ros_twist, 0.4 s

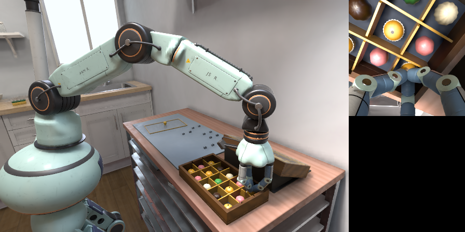R 415 -486 43, -1 1 -100, 100 -2 -1, 0, tips 0 -7 146, 8 4 146, -6 5 147. Base. Camera 28 -789 425, 44 84 -32, 87 -48 -8

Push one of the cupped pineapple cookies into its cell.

twist: {linear: {x: -0.001, y: 0.001, z: 0.040}, angular: {x: 0.00, y: 0.00, z: 0.00}}
gripper: {position: 0.000}
thumb: {thumb_x: 0.000, thumb_y: 0.000, thumb_z: 0.000}
index: {index_x: 0.000, index_y: 0.000, index_z: 0.000}
middle: {middle_x: 0.000, middle_y: 0.000, middle_z: 0.000}
cmd_vel: {linear: {x: 0.000, y: 0.000}, angular: {z: 0.000}}
